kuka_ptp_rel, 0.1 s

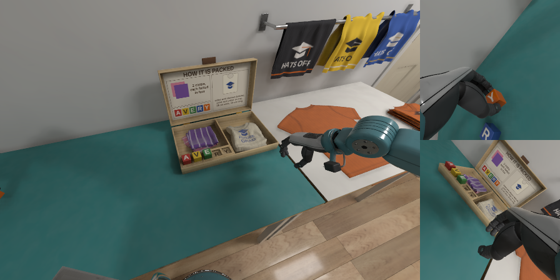R joints 84 58 -87 110 68 -48 19, 519 -201 898, 1 1 -100, 78 62 1, 37, tips 15 21 124, 21 73 125, 4 73 125. L joints 11 105 -74 65 34 33 79, 258 751 842, 0 1 -100, -97 -25 0, 27, tips 15 -26 124, 21 -68 125, 4 -69 125. Torso joints 272. Base. Head 10 47. Camera 161 13 1327, 68 12 -73, 17 -99 0

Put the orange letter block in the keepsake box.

R: PTP_REL {A1 -0.01, A2 0.05, A3 0.00, A4 0.03, A5 0.01, A6 0.03, A7 -0.02}
R: GRIP(37.0)
L: PTP_REL {A1 0.84, A2 2.29, A3 0.50, A4 4.78, A5 0.51, A6 -2.85, A7 -0.60}
L: GRIP(12.5)
